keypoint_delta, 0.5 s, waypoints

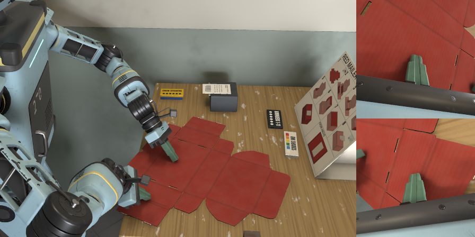R -110 899 861, 47 80 38, 14 36 -92, 0. L -25 898 1041, 53 75 -38, -28 -27 -92, 0. Base. Camera 917, -1 58 82, 100 1 0

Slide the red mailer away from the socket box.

R484505554499501499499501499 L438504564496501497498504506
